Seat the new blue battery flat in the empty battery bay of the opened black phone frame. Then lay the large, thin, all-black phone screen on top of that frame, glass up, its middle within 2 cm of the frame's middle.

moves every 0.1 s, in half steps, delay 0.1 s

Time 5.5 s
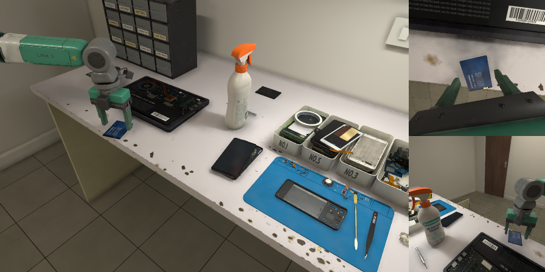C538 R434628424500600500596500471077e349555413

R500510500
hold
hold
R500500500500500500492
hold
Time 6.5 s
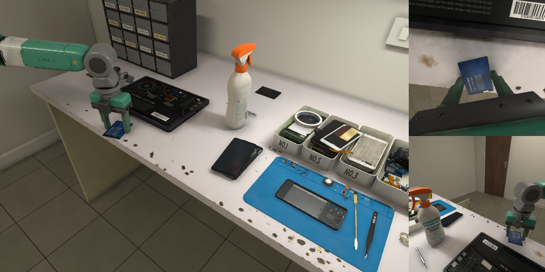C538 R434631424500600500596500471060e349556412

hold
R502480501500498500500
R505458503500492500500
R515436509500476500500
R526426512500456500500e522466511
R537428515500440500500
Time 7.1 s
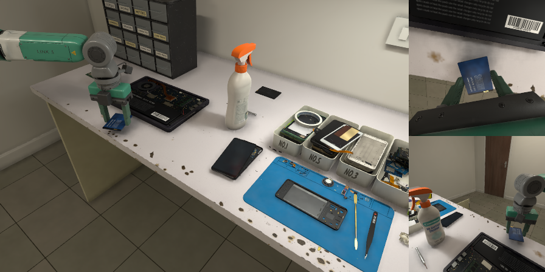C538 R435622425500600500598500481061e349554413

R543432520500430500500
R543440520500428500500
R543442520500426500500
R543444520500428500500
R540448518500434500500
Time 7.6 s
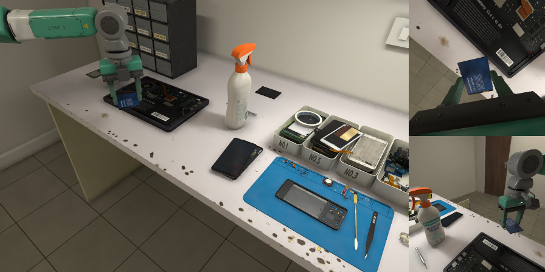C538 R445606430500600500592500540061e360544412

R530460513500450500500
R519474509502468499500
R507490504502484499500
hold
hold
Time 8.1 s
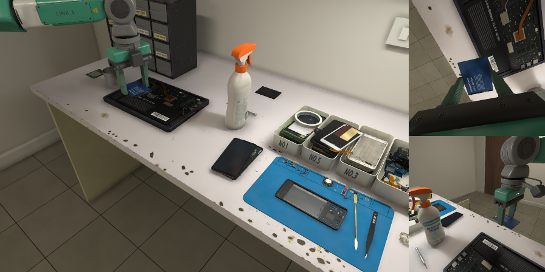C538 R451599432500600500574500567061e368537409

R500500500
hold
B500498500
B500494501
B500487502
B500479503
B500471504
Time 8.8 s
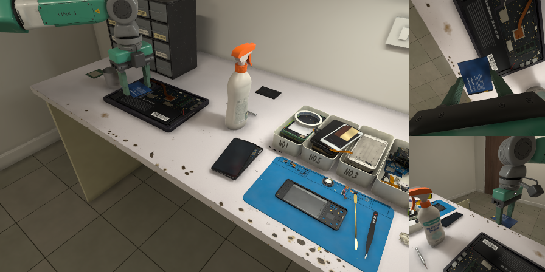C538 R453599431500600500574500568061e369537408

B500465505
B500459505
B499453506
B499446507
B499441508
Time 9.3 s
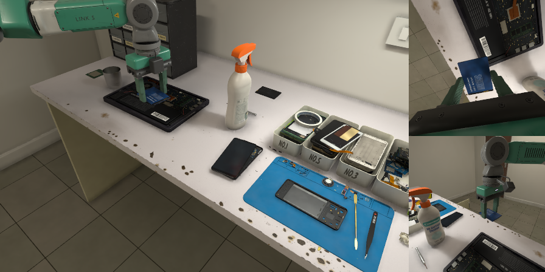C538 R468599421500600500572500569061e383537397

B498437508
B498433509
B498431510
B497428510
B496426510
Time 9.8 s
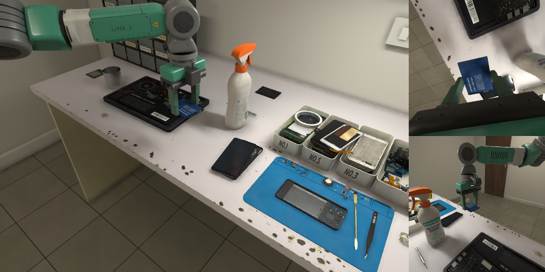C538 R492599405500600500570500571061e408537378

B495425510
B495425510
B495425510
B494425510
B493428510
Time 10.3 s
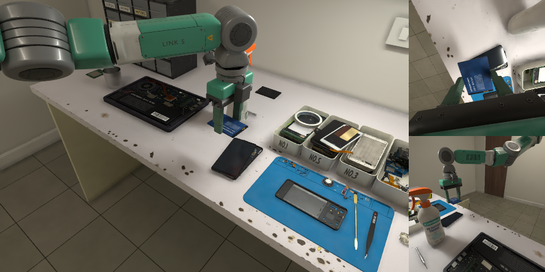C538 R520599385500600500568500574061e436537357

B493430510
B493434509
B493438508
B494442508
B494447507
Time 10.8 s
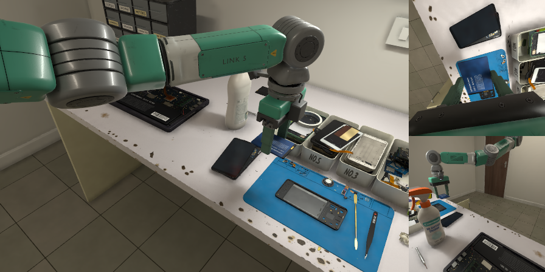C538 R545599368500600500565500576061e462537336

B494452507
B494459506
B495465505
B496471504
B497478503
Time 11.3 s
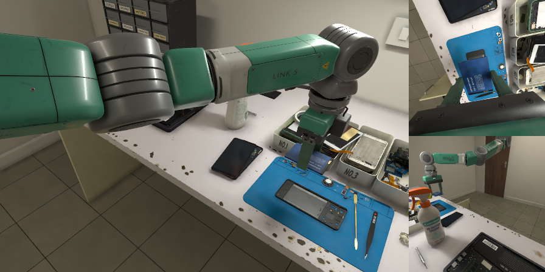C538 R560599357500600500563500577061e480537323

B498486502
R498500501 B499493500
hold
hold
hold
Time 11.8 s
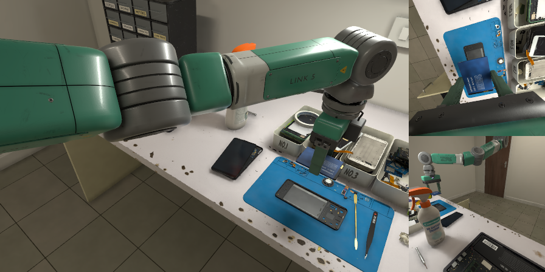C538 R564599354500600500563500578061e485537319

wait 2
R500502500
R500510500e500512500
R500526500e500526500
R500544500e500540500
R500556500e501548498
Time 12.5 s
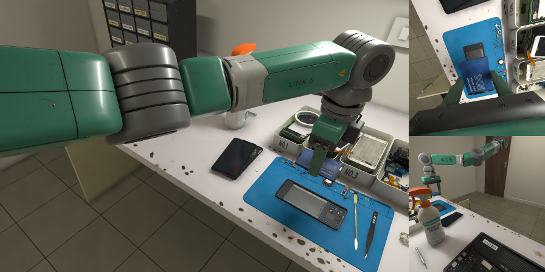C538 R564601355500600500563500578061e485539319

R500554500e501550498
R500548500e499548498
R500544500e500546500
R500544500e500544500
R500542500e500542500
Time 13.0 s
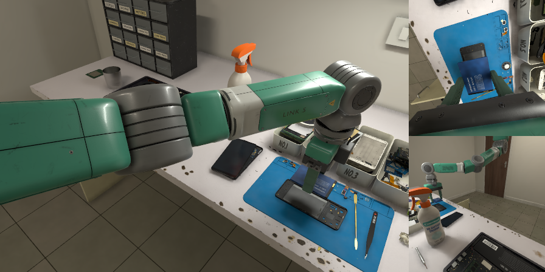C538 R564614355500600500563500578061e485551318

R500540500e499542502
R500530500e497540505
R500516500e499526504
hold
hold
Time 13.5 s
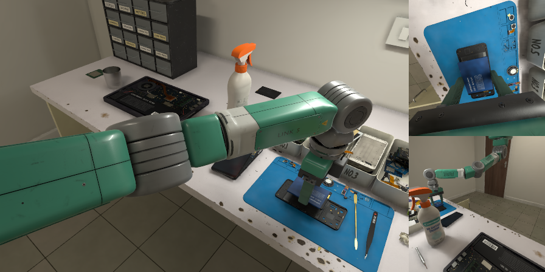C538 R564622354500600500563500578061e485561319

hold
hold
hold
R499514502
R499528502
R498534501
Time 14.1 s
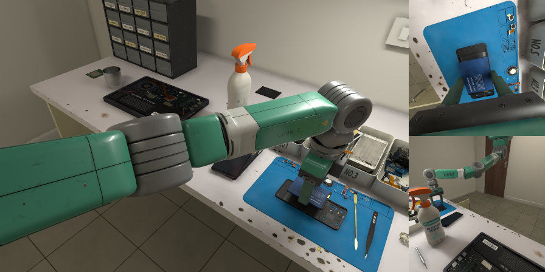C538 R564623355500600500563500578061e485561319

R500526500
R500516500
R500508500
R500504500
hold
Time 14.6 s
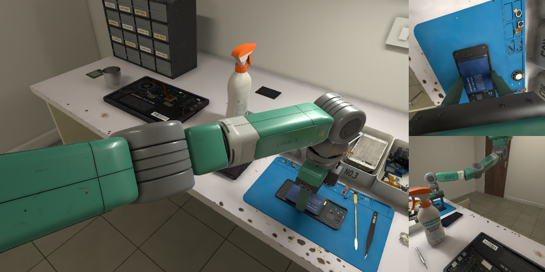C538 R564629355500600500563500578061e486562317

hold
hold
R500500500500500500510
hold
hold
hold
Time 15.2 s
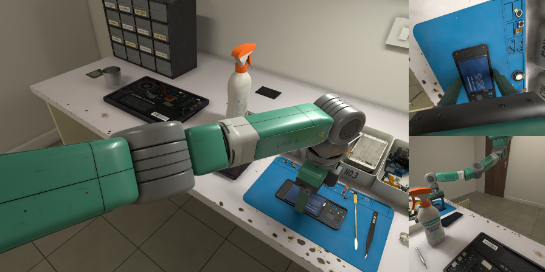C538 R564629355500600500563500578071e486562317

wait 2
R497482503
R493466506500506500504
R477460523500522500500
R462468537500540500505
R444482552500554500500
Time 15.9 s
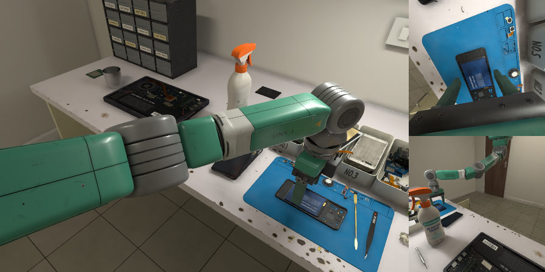C538 R561623357500600500570500571078e483562319

R435492561500564500504
R432500562499566502500
R432500564501568502503e452490531
R432500564500568500500
R432500564500568500503
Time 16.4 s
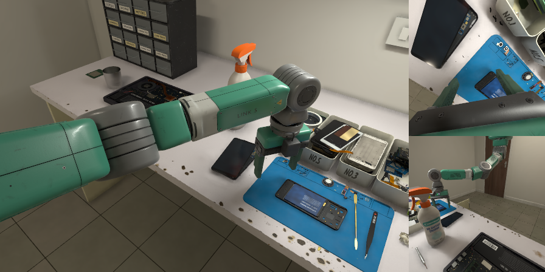C538 R545621372500600500597500524085e472561327

R432500562500568500500
R435500561500568500503
R440500555500560500500
R451500548500552500500
R464500535501538502500
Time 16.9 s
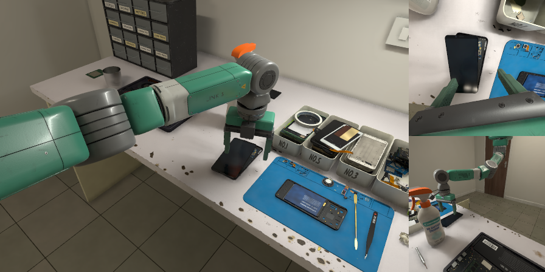C538 R529621387500600500595500470091e462559333

R474500526501528502500
R484500517500518500500
R489500511500512500500
hold
hold
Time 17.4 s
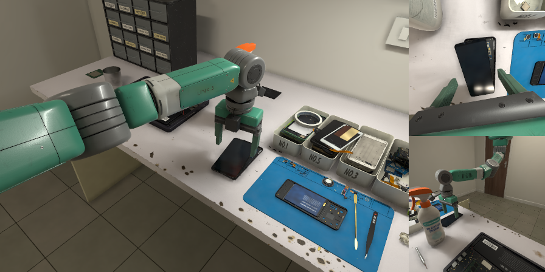C538 R524621392500600500588500452091e460558334

R500500500
hold
hold
R500516500500500500496
R502532499500500500494
R501538498
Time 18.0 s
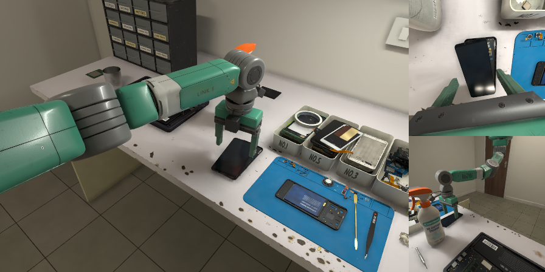C538 R524623392500600500587500452085e460558334

R501532498
R500522500
R500512500
hold
R500502500
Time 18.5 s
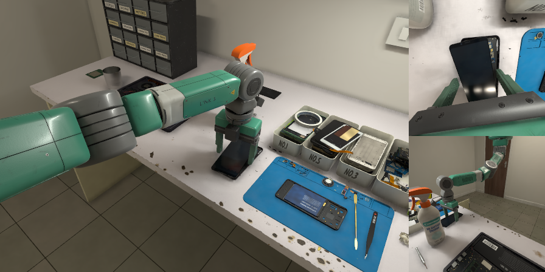C538 R524629392500600500587500452085e462560332

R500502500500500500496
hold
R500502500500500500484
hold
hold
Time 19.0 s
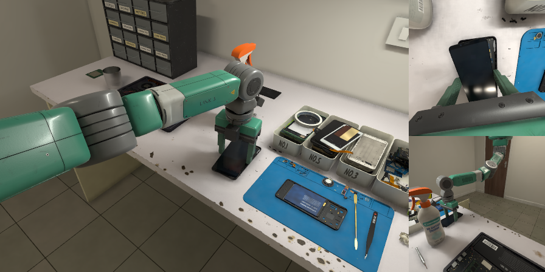C538 R524629392500600499587500451073e462560332

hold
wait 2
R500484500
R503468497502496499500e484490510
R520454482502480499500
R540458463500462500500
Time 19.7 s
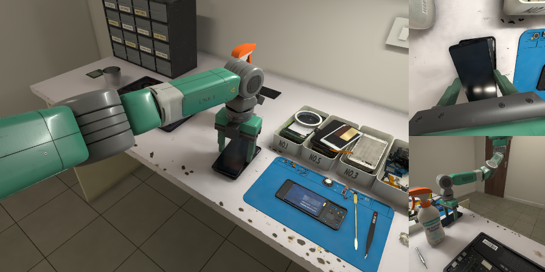C538 R524626392500600500588500452073e461559333

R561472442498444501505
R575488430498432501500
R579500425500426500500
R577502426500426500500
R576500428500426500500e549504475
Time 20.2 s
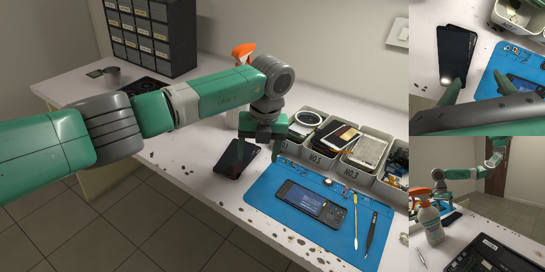C538 R539620378500600500600500497073e467560330

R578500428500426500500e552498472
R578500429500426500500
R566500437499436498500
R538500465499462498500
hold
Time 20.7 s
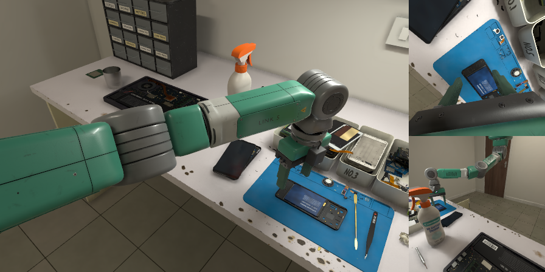C538 R557620361500600500583500556069e480560323

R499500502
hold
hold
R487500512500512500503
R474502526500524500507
